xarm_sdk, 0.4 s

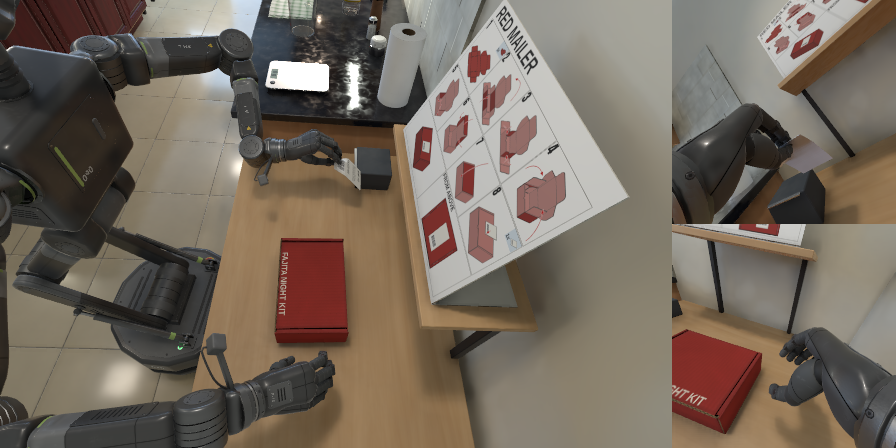R 588 -339 956, 18 53 -83, 96 11 27, 47, tips 15 16 124, 21 78 126, 4 78 125, -12 78 122, -28 80 109. L 600 177 980, 86 11 -50, -50 -4 -87, 0, tips 15 -41 123, 20 -51 125, 5 -52 125, -12 -47 120, -27 -50 110. Base. Camera 609 -492 1647, 1 57 -82, 99 9 7
right.set_servo_cartesian([588.5, -338.8, 955.7, 161.8, -29.1, 105.6])
right.set_gripper_position(417)
right.move_thumb(14.9, 15.8, 124.3)
right.move_index(20.8, 77.8, 125.6)
right.move_middle(4.0, 78.1, 125.2)
right.move_ring(-12.4, 78.5, 121.6)
right.move_little(-28.0, 80.4, 109.3)
left.set_servo_cartesian([600.1, 176.9, 980.4, -119.8, 1.3, -83.5])
left.set_gripper_position(0)
left.move_thumb(14.9, -40.8, 123.2)
left.move_index(20.3, -51.3, 125.2)
left.move_middle(4.6, -52.2, 124.6)
left.move_ring(-12.0, -46.5, 120.5)
left.move_little(-27.1, -49.5, 109.6)
base.move(0.0, 0.0, 0.0)

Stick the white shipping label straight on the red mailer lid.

right.set_servo_cartesian([599.2, -324.2, 957.6, 167.2, -18.8, 118.7])
right.set_gripper_position(501)
right.move_thumb(14.9, 9.1, 124.3)
right.move_index(20.9, 84.5, 125.7)
right.move_middle(4.0, 83.8, 125.2)
right.move_ring(-12.5, 84.3, 121.6)
right.move_little(-27.0, 86.3, 109.3)
left.set_servo_cartesian([588.7, 85.6, 979.5, -119.4, 1.6, -83.4])
left.move_thumb(16.2, -51.9, 119.2)
left.move_index(19.8, -42.7, 121.8)
left.move_middle(4.7, -49.3, 123.3)
left.move_ring(-12.4, -46.9, 120.9)
left.move_little(-27.1, -49.4, 109.6)
